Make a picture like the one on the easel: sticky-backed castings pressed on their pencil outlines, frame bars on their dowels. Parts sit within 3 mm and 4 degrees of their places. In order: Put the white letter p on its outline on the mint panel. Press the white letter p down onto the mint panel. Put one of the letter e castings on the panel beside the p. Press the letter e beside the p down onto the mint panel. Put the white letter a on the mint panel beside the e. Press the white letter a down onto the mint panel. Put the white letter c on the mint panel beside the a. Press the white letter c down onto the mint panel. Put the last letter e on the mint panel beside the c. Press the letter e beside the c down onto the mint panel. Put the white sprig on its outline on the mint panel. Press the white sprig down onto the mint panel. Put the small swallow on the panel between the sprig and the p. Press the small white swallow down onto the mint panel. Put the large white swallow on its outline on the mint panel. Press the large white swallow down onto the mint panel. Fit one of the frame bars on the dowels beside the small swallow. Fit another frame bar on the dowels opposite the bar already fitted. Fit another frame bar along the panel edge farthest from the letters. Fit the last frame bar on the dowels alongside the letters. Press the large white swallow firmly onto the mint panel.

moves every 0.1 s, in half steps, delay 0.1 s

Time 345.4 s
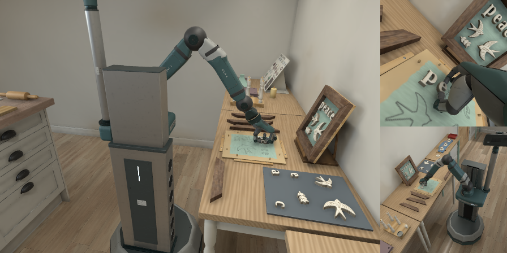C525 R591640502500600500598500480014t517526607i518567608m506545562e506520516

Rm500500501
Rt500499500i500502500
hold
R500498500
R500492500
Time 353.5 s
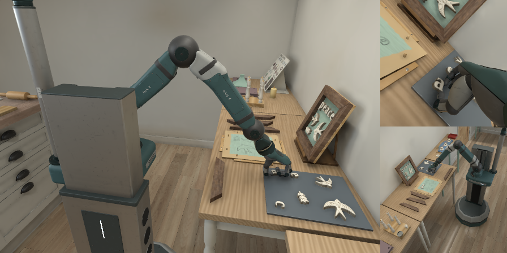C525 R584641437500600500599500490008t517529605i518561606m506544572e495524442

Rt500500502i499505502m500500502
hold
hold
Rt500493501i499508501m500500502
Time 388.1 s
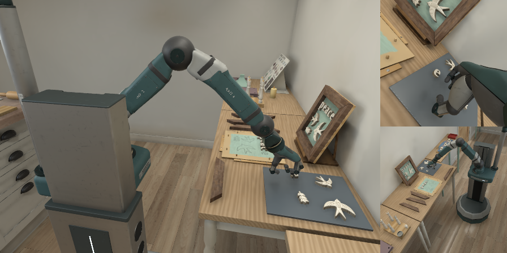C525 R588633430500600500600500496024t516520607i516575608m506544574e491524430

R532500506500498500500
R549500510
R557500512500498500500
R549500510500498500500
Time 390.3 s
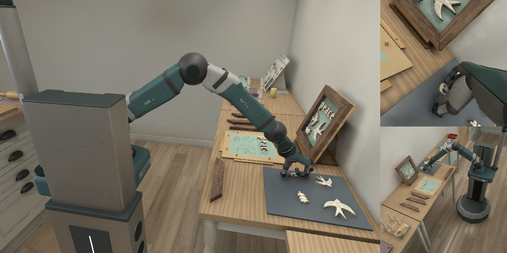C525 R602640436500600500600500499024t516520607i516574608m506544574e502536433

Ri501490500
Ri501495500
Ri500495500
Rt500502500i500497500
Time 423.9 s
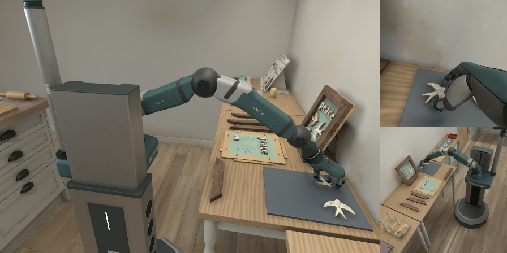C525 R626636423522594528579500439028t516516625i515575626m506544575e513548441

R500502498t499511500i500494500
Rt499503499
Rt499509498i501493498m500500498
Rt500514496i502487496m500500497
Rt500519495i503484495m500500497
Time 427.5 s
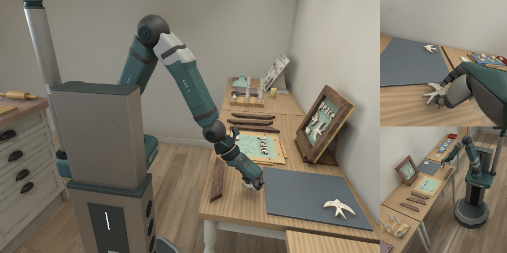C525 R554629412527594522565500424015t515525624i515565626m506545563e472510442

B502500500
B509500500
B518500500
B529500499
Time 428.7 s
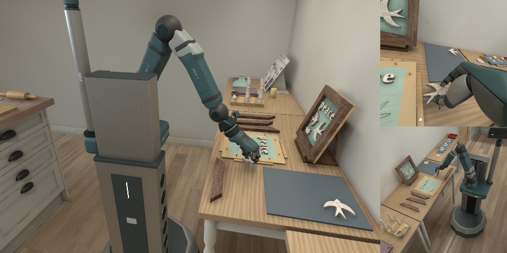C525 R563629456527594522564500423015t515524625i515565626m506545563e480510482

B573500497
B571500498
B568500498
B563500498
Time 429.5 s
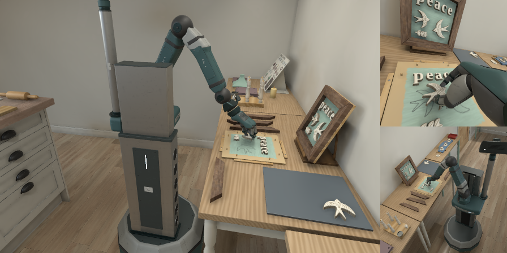C525 R573629506527594522563500423015t515524625i515565626m506545563e491510535

B524500499
B513500500
hold
hold
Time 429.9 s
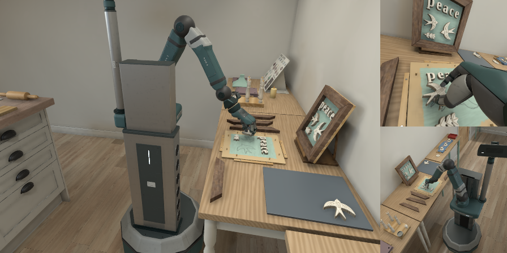C525 R575629514527594522563500422015t515524625i515565626m506545563e494510545

R497508490500502500500 B500500500
R497514484500504498500
R497518480500506498500
R497514482
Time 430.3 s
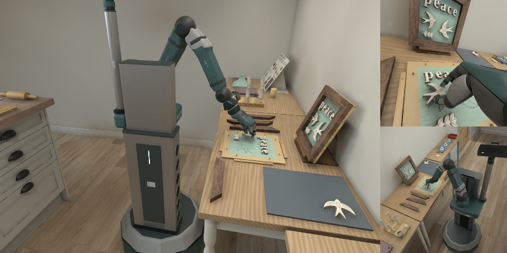C525 R575631511528594521561499421015t515524625i515565626m506545563e495511544

R497508488500504498500
hold
R498502498
hold
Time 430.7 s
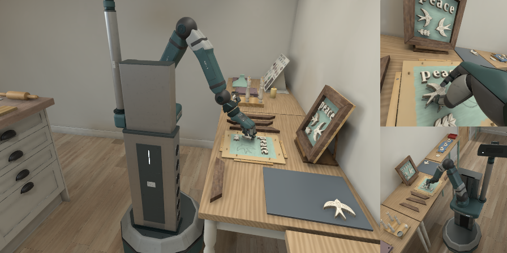C525 R574633509529593521560499420015t515524625i515565626m506545563e496512542

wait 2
R500506502500498502500
R498510504
R500512504
R500510502
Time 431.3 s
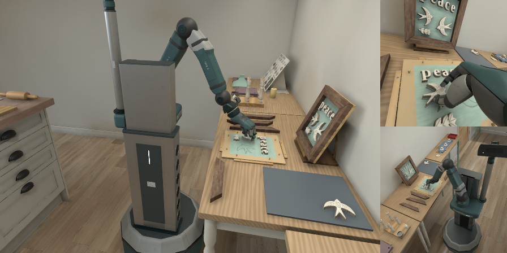C525 R574634510528594521560499420015t515524625i515565626m506545563e497512542

R500508500
R500506500t501506499i501494499
R500504500t500502500i500498500
R500504500t500499500i500501500
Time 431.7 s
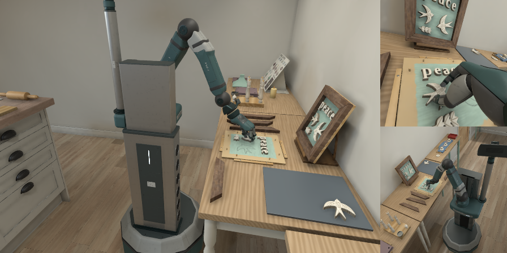C525 R574635510529594521560499420015t516524625i515565626m506545563e498513541

Rt500497500i500503500
Rt500495500i500505500
Rt499494500i500508500m500498503
R498504500t499494500i500508499m500498507
Rt499494500i500507499m500499509
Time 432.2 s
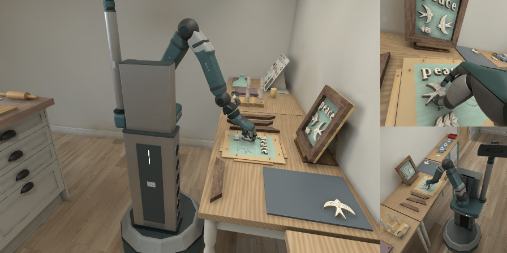C525 R574636510529594521560499420021t516522624i515571626m506544565e498513541

Ri500502500
Rt498495500i500499500m500501505
R498496502i500497500
R498488502
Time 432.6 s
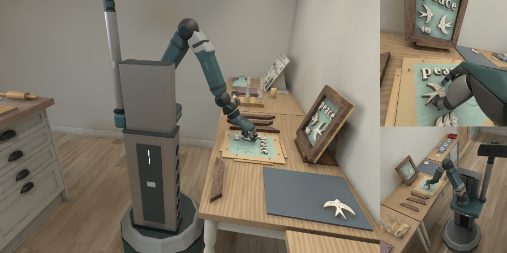C525 R574636510529594521560499420025t516519624i515574625m506544573e498513541

R498480502t499499500
R496480506t500504500
R487486519500496500500t501505500
R478494531
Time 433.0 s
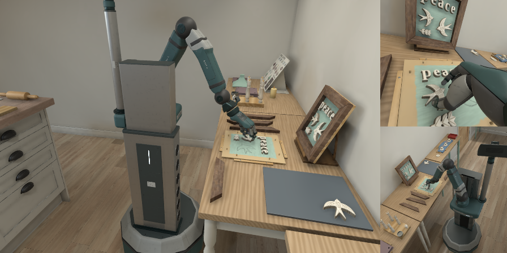C525 R573632511528594521561499421024t515519624i515573625m507544574e495511544

R481504527500496500500
R489510517t500501500
R498514508
R500512504
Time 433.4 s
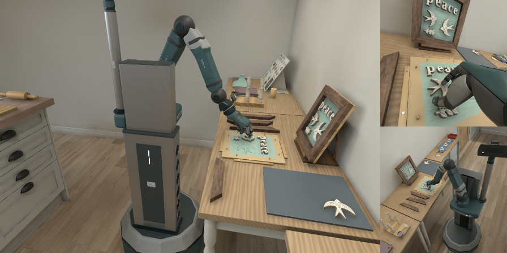C525 R570633515528594521562499422022t515521624i515573625m507544574e494510545

R498510502
hold
R500510502i499500501
hold
R500506504
R500492504
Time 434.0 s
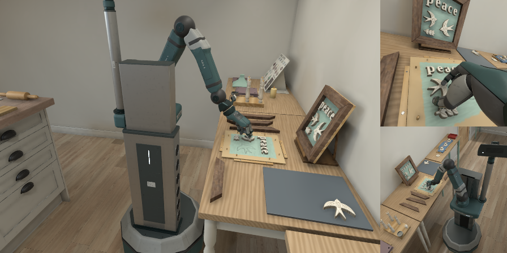C525 R570633515529593521562498422022t515521624i516572625m506544574e494510545

R502474504500498504500
R514468505496490504500
R524476509490482505500t500495500i500505499
R539488514486474509500t500489500i500511499
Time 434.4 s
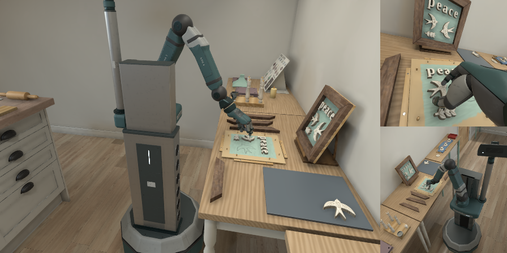C525 R571629516527594521565498424022t515521624i515573626m507544574e491509546

R549496521481466511500
R557498523477460511500
R559500525475458511500
R561500525475456511500
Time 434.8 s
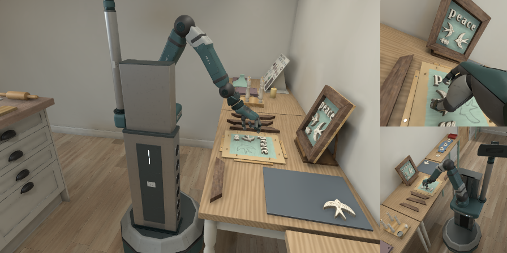C525 R581628519514598511582494444038t515511624i515583625m507544574e497511547

R561500527475456511500
R561498527473456511500
R559500527474456509500
R559500529474458509500
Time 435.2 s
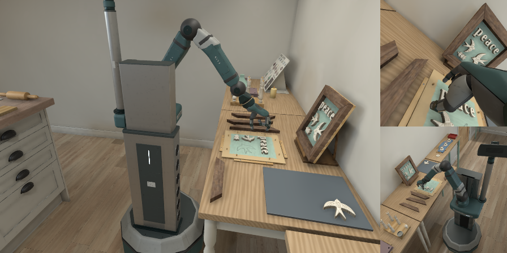C525 R591628523506600498595494469039t515510624i515583625m507544574e502513548

R559500529476458509500
R557500527476460509500
R551502525478462507500
R539500520482472503500
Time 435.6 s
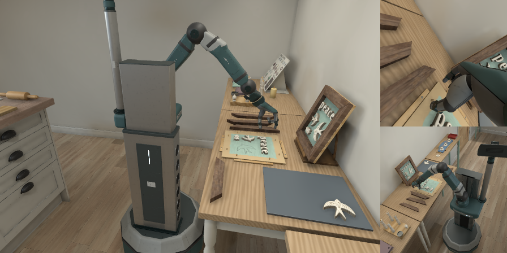C525 R604628528502598479600498503039t515510624i515584625m507544574e511519550

R527500513488482501500
R514500507494490502500
hold
hold
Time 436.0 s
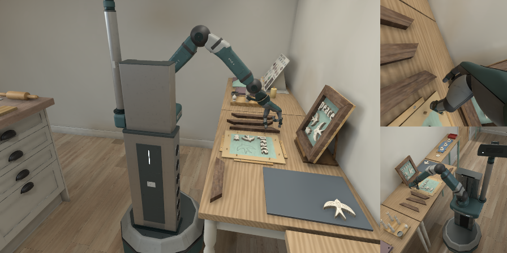C525 R609628530503596472599501515039t515510624i515584625m507544574e513520550

hold
hold
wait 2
B499500500
B494500500
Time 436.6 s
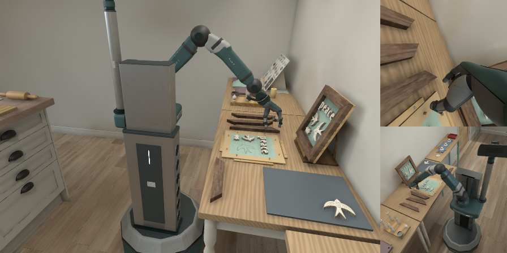C525 R609628530503596472599501515039t515510624i515584625m507544574e513520551

B487500501
B478500501
B471500501
B464500501
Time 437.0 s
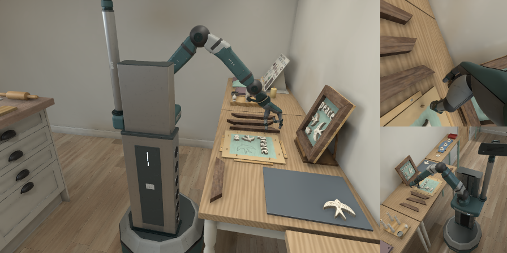C525 R608628524503596472599501515039t515510624i515584625m507544574e512520546

B458500502
B452500503
B446500503
B441500503
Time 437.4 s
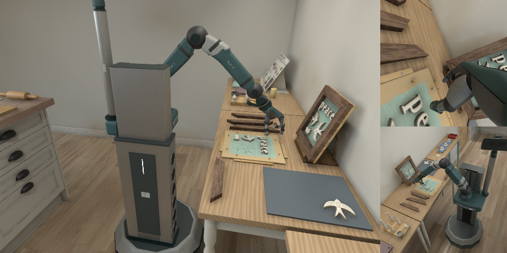C525 R604628507503596472599501516039t515510624i515584625m507544574e508520530

B437500503
B433500503
B429500503
B426500503
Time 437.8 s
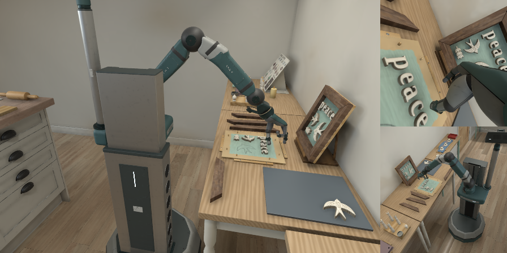C525 R599628483504596472599501516039t515510624i515584625m507544574e503520506

B424500503
B423500503
B423500503
B423500504
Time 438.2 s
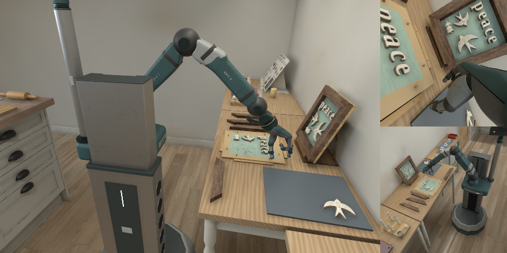C525 R592628450504596472599501517039t515510624i515584625m507544574e495520468

B424499504
B426499503
B429500501
B432500500
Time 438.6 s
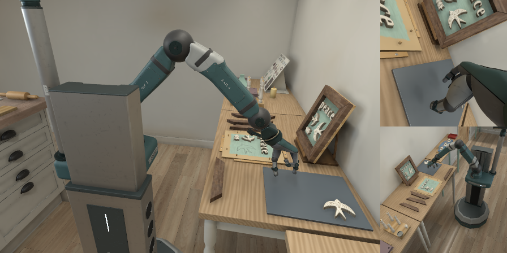C525 R587628421504596472598501518039t515510624i515584625m507544574e489520439

B435500502
B440500503
B445500502
B451500503
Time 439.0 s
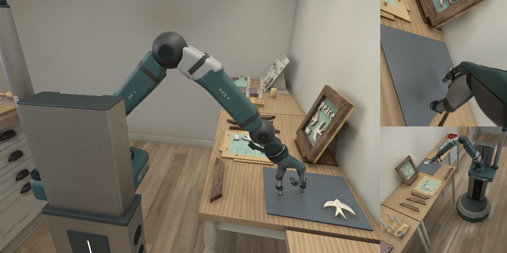C525 R582628397504596472598501519039t515510624i515584625m507544574e485520415

B456500502
B463500502
B470500501
R500500502 B477500501
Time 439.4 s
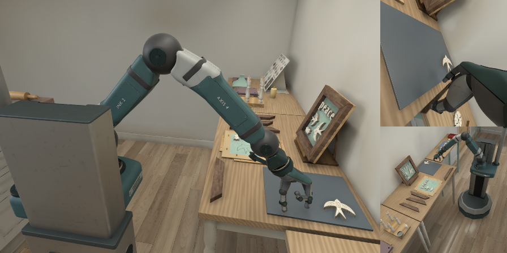C525 R579628384504596473598501519039t515510624i515584625m507544574e482520402

B484500501
B492500500
hold
hold
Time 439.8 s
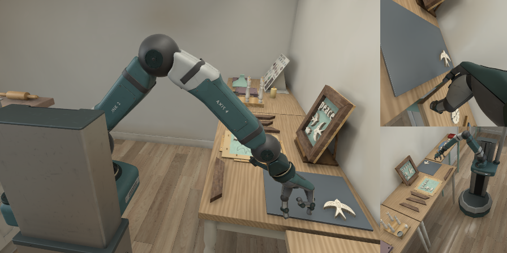C525 R578628379505596473598501519039t515510624i515584625m507544574e481520395

R522500506500498500500 B500500500
R547500513500496500500
R580500524500494500500
R602500530500494500500
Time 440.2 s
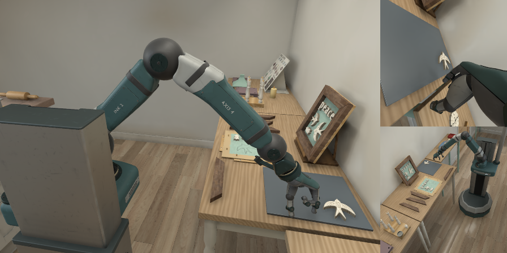C525 R585628380505596473598501521039t515510624i515584625m507544574e484522396

R615500533500492500500
R617500535500492498500
R613500535500494498500
R605500532500494498500
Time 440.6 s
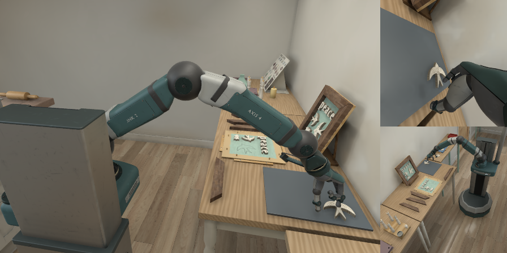C525 R610628388506596473596502527039t515510624i515584625m507544574e500541398

R580500526
R552500519
R527498509
R514498503500500498500
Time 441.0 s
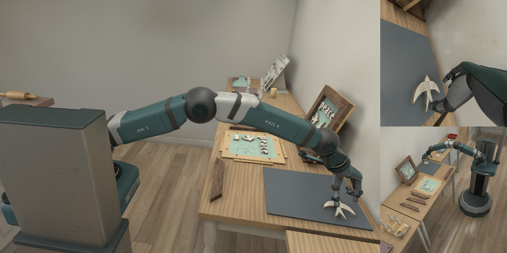C525 R622628391506596474596501528039t515510624i515584625m507544574e506553399

hold
R500500502
hold
hold
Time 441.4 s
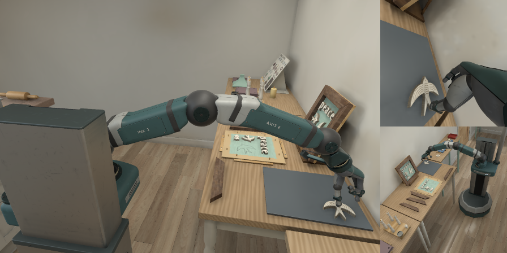C525 R623628392507596474596501528039t515510624i515584625m507544574e507555399

hold
R497508510500498500500
R494516520500498498500
R494524520500498498500
R495528512
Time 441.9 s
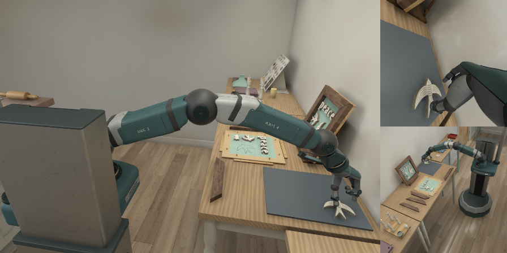C525 R623630394508596474596500529039t515510624i515584625m507544574e507554400

R497530506
R500526502
R500516500
R500506500
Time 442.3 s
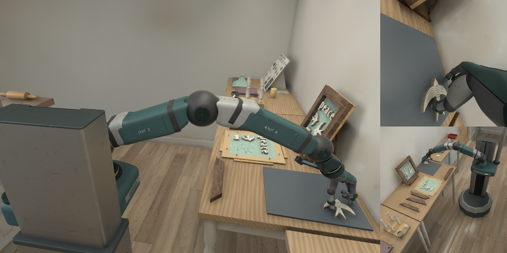C525 R622636395508596474595500530039t515510624i515584625m507544574e508556400

hold
Rt500507500i500493500
Rt500513500i500487500
hold
Rt501501500i500499500
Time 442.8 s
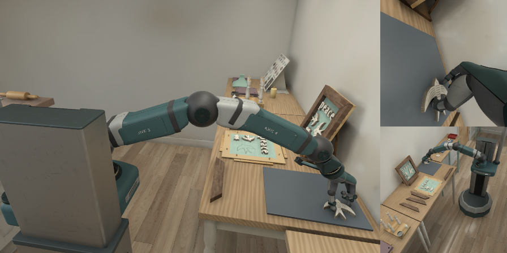C525 R622636395508596474595500530029t514515624i515575625m507544574e508556400

Rt502505499i501498499m500500498
Rt502511498i502492498m500500497
Rt502515498i502489498m500500497
Rt502517497i501488498m500500497
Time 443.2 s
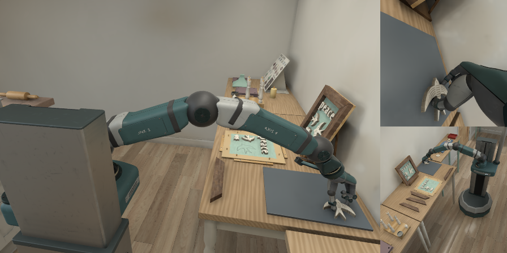C525 R622636395508596474595500530025t514517624i516571624m507544572e508556400

Rt502517497i501488498m500500497
Rm500500497
Rt502517497m500500497
Ri501488497m500500497
Rt502518497m500500497
hold
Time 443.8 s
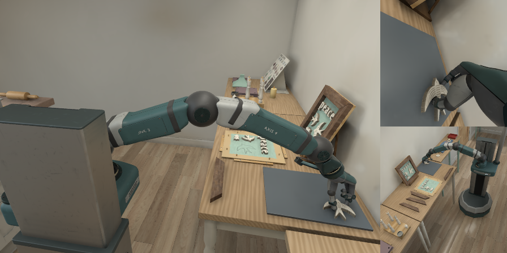C525 R622636395508596474595500530024t514518624i516570624m507544566e508556400

Rm500500497
R502498500
R502496500
R500492500
R498478502t502511499i501491499m500501499
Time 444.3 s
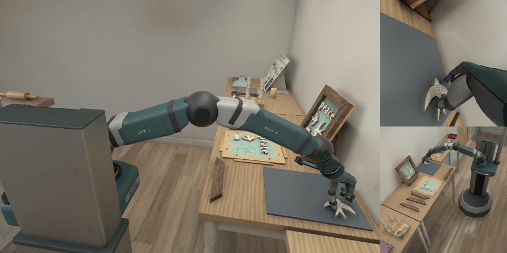C525 R622636395508596474595500530023t515519624i516571625m507544563e508556400

R493464505500498500500t501507499i500494499
R484468525500496500500m500501500
R468480545500494500500t500506499
R449492571500490500500i501493499m500500501
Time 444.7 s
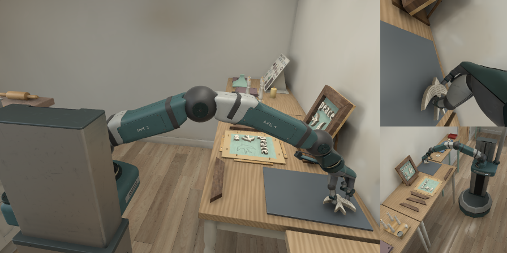C525 R621630397509596474595500531024t515519624i515572625m507545562e506552401

R437498590500486500500
R430500602500484502500
R428500606500482502500t500509499i501491499
R425500607500480502500t500510498i502490498
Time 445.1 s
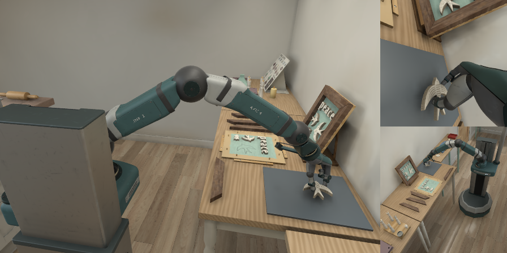C525 R609630414511596475592500539024t515519624i515572625m507545563e499539408

R425500609500480500500t500512498i502488498
R425500609500480502500t500514498i501487497m500500499
R425498607500480502500t500515497i501485496
R425498607500480502500t501516497
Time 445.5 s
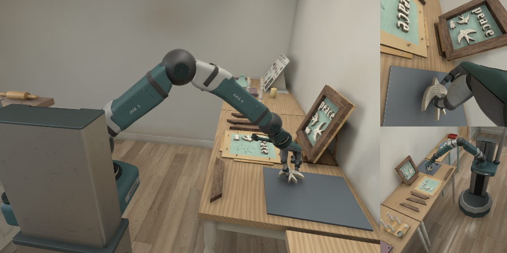C525 R594630435515596476586500552024t515519624i516571625m507545563e491530416

R425500609500480500500t501517497i502484496
R425500609500478500500
R425500609500478502500
R428500606500478502500
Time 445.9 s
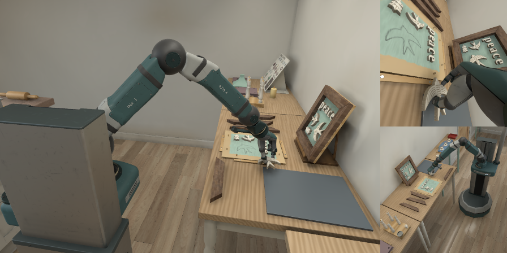C525 R579629457518596478577500564023t514520624i515571625m507545562e484525423

R434500598500480502500
R449500575500484500500
R463500553500490500500
R481500528t500512498i501489498
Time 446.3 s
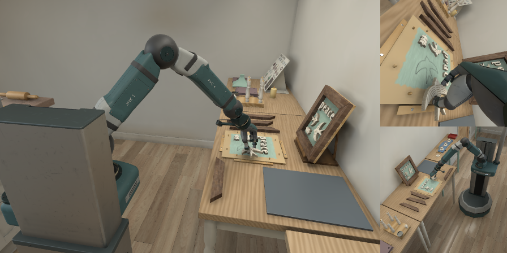C525 R567629475520596481567501574023t514520624i515571625m507545562e478522430

R493500513500498500500t501507499i501493499
hold
Rm500500501
Rt500508499
